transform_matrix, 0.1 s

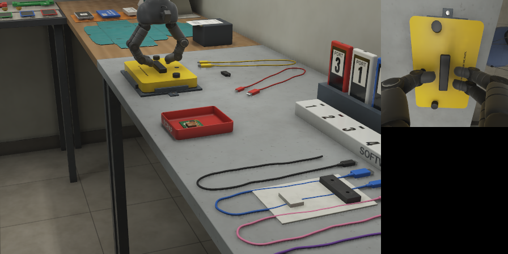R 586 -499 901, -1 1 -100, -71 71 1, 36, tips 0 -30 159, 15 28 160, -15 28 160. Base. Camera -637 -1195 1278, 83 41 -37, 44 -90 -1
matrix: -0.707 -0.707 -0.009 0.586 -0.707 0.707 0.006 -0.499 0.002 0.011 -1.000 0.901; gripper: 0.036; thumb: 0.000 -0.030 0.159; index: 0.015 0.028 0.160; middle: -0.015 0.028 0.160
base: 0.000 0.000 0.000

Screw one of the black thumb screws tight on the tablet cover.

matrix: -0.707 -0.708 -0.010 0.586 -0.708 0.707 0.007 -0.501 0.002 0.012 -1.000 0.908; gripper: 0.029; thumb: 0.000 -0.025 0.159; index: 0.015 0.023 0.160; middle: -0.015 0.023 0.160
